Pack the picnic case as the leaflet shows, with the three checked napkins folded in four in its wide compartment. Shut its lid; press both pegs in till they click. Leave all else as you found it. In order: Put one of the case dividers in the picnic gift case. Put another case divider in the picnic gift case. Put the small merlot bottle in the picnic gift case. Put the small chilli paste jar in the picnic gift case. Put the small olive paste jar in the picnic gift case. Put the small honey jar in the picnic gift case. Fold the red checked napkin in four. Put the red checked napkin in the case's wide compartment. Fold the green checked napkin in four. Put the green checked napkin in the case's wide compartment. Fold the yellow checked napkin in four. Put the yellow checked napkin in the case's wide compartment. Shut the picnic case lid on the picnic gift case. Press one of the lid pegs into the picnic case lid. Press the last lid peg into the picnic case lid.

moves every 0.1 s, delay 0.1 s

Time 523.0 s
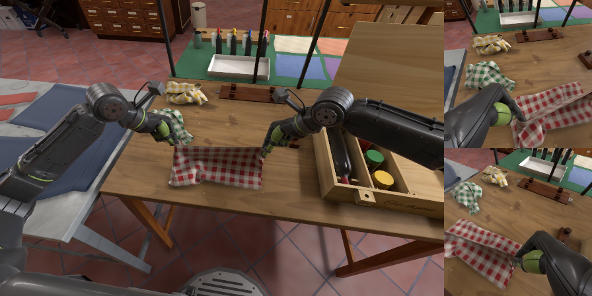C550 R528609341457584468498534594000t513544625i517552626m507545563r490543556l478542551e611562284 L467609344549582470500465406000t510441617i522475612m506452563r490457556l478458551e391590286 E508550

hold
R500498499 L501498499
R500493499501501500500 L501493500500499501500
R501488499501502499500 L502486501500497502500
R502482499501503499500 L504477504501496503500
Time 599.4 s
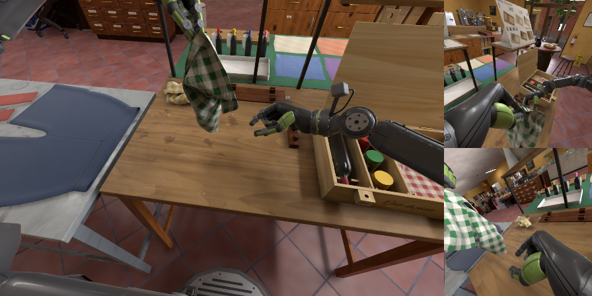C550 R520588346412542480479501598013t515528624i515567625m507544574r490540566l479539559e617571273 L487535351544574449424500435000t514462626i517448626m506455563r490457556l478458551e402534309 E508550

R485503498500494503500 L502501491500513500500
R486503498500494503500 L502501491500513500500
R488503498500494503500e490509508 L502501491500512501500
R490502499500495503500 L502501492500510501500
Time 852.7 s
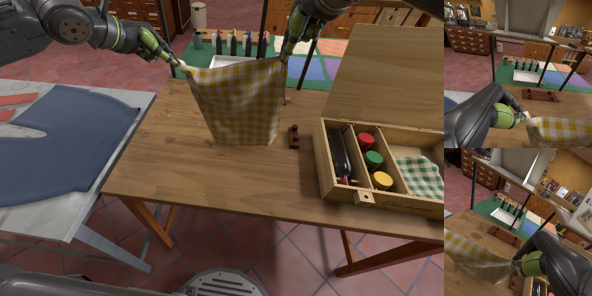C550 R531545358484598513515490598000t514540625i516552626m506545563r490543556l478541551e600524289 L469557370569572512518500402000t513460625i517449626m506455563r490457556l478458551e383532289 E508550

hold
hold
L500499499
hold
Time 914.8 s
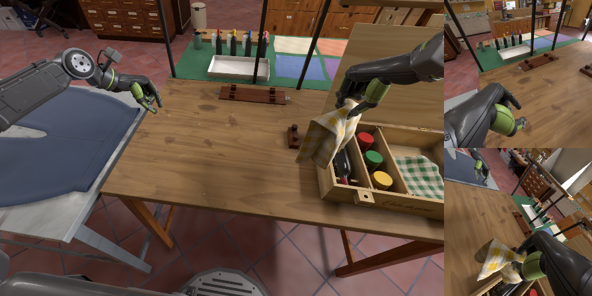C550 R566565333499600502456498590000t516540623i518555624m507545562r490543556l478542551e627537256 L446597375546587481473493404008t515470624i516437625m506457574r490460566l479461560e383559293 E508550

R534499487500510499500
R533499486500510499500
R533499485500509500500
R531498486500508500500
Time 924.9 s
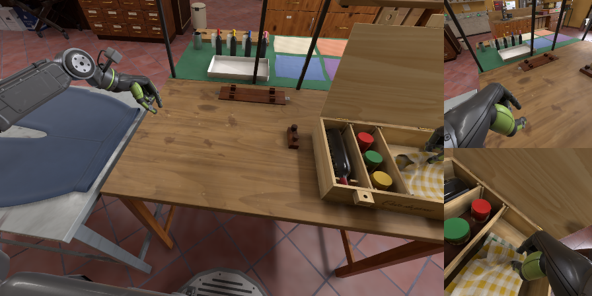C550 R649610339497598481518519596000t516540623i518555624m507545562r490543556l478542551e630548250 L446597375546587481473493404008t515470624i516437625m506457574r490460566l479461560e383559293 E508550

R501505508497500500500
R501505507497501501500
R500505506498500501500
R500506506498500500500
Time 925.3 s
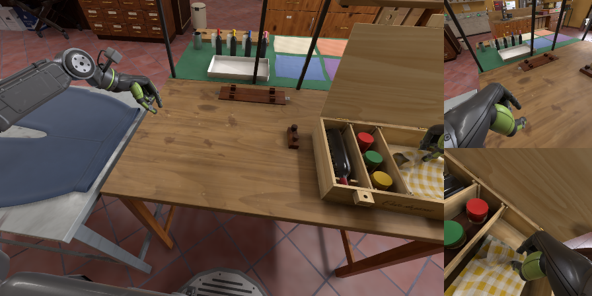C550 R649613342495597476518524595000t516540623i518555624m507545562r490543556l478542551e628549258 L446597375546587481473493404008t515470624i516437625m506457574r490460566l479461560e383559293 E508550

R500506505498500500500
R500505504498500500500
R500503502
R500502501499500500500
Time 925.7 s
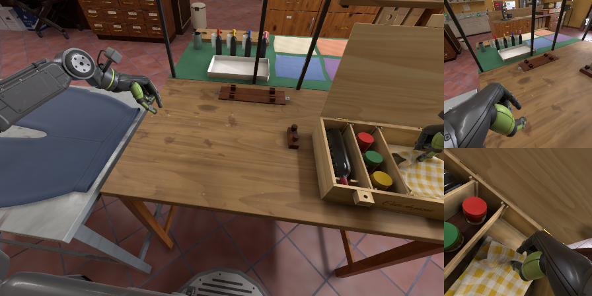C550 R650616345495596473518527595000t516540623i518555624m507545562r490543556l478542551e626550263 L446597375546587481473493404008t515470624i516437625m506457574r490460566l479461560e383559293 E508550

hold
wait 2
Rt501514495i501485494m500500501
Rt500503498i499495497m500499505r500500503l501498502
Rt499491501i497507500m499499509r500496506l500499505
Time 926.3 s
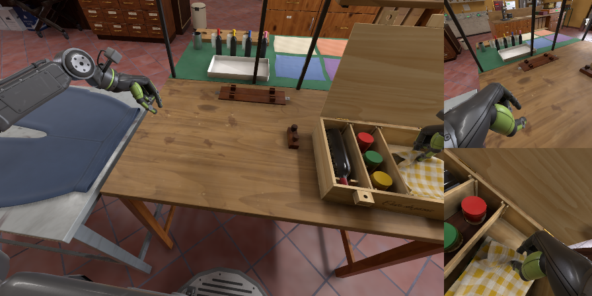C550 R650617345495596473518528594000t516540623i518555624m507545562r490543556l478542551e625551264 L446597375546587481473493404008t515470624i516437625m506457574r490460566l479461560e383559293 E508550

Rt500487502i498511501m499499509r500497509l500498505
Rt500486502i498513502
Rt500493501i499507501m500500503r500500504l501500502
Ri500502500m500500502l501500502
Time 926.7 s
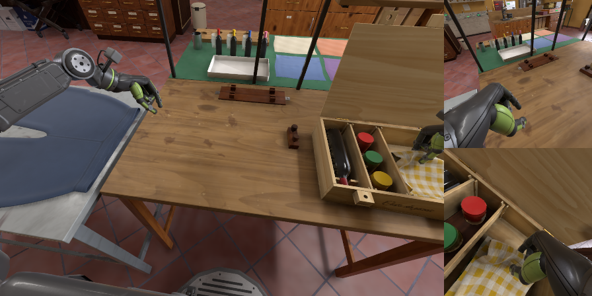C550 R650617345495596473518528594010t515529624i515565625m506543572r490540564l478539556e625551264 L446597375546587481473493404008t515470624i516437625m506457574r490460566l479461560e383559293 E508550

hold
Rl500500502
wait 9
R499498502502500500500
R500497506504500499500
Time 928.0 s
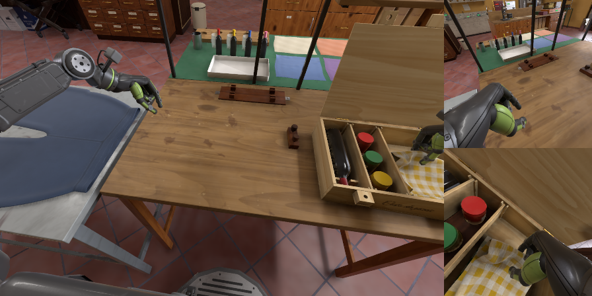C550 R650617345495596473518528594013t515527625i516567625m506543574r490540566l478539559e625551264 L446597375546587481473493404008t515470624i516437625m506457574r490460566l479461560e383559293 E508550

R500496507505500499500
R500494508506500499500
R500490507508500498500
R499486505509500498500
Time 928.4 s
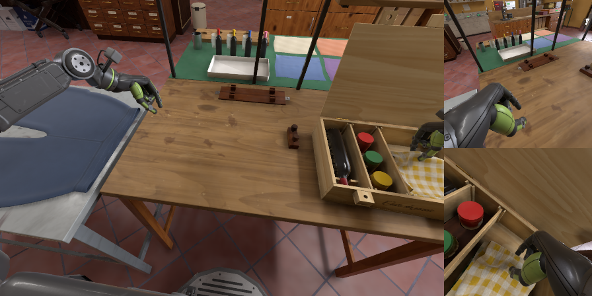C550 R650615348496598479518521596013t515527625i516567625m506543574r490540566l478539559e625551264 L446597375546587481473493404008t515470624i516437625m506457574r490460566l479461560e383559293 E508550

R498483501508500499500
R497481497508500499500
R496480495507500498500
R496481494506500498500e505493481
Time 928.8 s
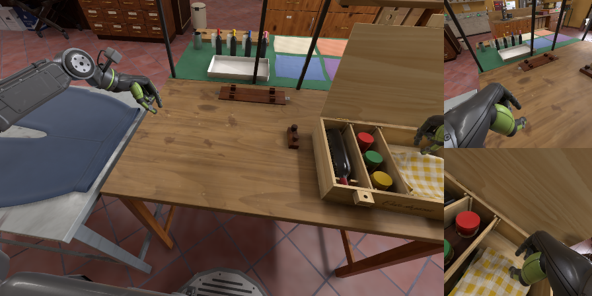C550 R649609350498600492518508598013t515527625i516567625m506543574r490540566l478539559e628549257 L446597375546587481473493404008t515470624i516437625m506457574r490460566l479461560e383559293 E508550

R495482493505500499500e504492483
R494482493505500500500
R493482492503500500500
R493482492502500500500
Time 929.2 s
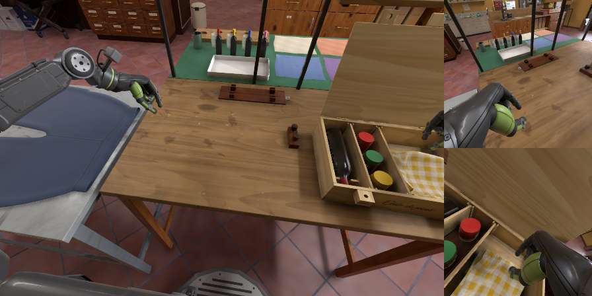C550 R648601348500600500519500598013t515527625i516567625m506543574r490540566l478539559e631546249 L446597375546587481473493404008t515470624i516437625m506457574r490460566l479461560e383559293 E508550

R492484492502500500500
R491484491502500500500
R490485490502500499500
R490485491502500499500
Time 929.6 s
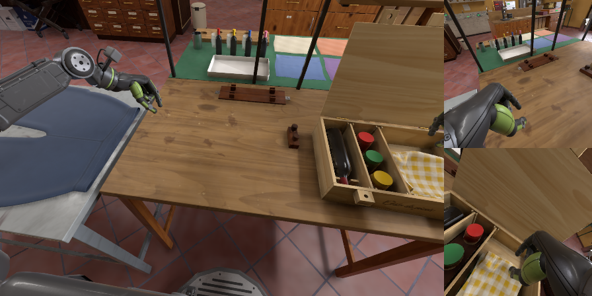C550 R644594344500600503519497598013t515527625i516567625m506543574r490540566l478539559e632546243 L446597375546587481473493404008t515470624i516437625m506457574r490460566l479461560e383559293 E508550

R491488491502500500500
R492490492
R494492494
R495494496
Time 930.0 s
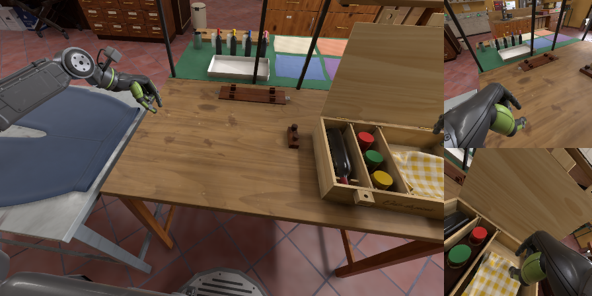C550 R641589341501600506519494598013t515527625i516567625m506543574r490540566l478539559e633546238 L446597375546587481473493404008t515470624i516437625m506457574r490460566l479461560e383559293 E508550

R497497497501500500500
hold
hold
hold
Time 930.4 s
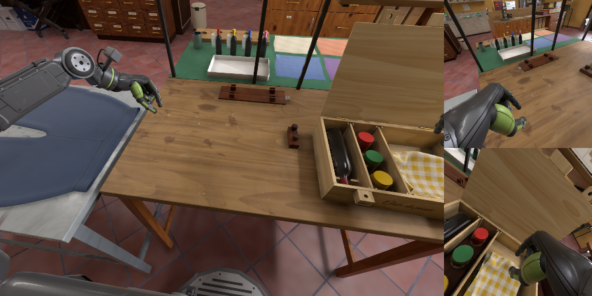C550 R640588340501600507519493598013t515527625i516567625m506543574r490540566l478539559e633547236 L446597375546587481473493404008t515470624i516437625m506457574r490460566l479461560e383559293 E508550

hold
E491498
E468492
E435484
E405477
